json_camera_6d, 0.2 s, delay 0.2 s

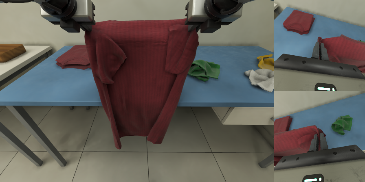R 181 -202 393, 2 -11 99, 100 1 -1, 8. L -162 -206 398, 2 -11 99, 100 1 -2, 4. Base. Head 0 38. Camera 1177, 0 -79 -62
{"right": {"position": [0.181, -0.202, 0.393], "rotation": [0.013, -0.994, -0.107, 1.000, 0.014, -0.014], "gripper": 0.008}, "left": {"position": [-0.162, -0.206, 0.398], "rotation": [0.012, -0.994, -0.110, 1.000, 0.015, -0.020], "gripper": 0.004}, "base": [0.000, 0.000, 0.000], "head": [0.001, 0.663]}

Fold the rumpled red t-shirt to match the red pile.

{"right": {"position": [0.184, -0.199, 0.452], "rotation": [0.009, -0.997, -0.076, 1.000, 0.010, -0.020], "gripper": 0.005}, "left": {"position": [-0.163, -0.203, 0.458], "rotation": [0.016, -0.996, -0.084, 1.000, 0.016, -0.005], "gripper": 0.000}, "base": [0.000, 0.000, 0.000], "head": [0.001, 0.665]}
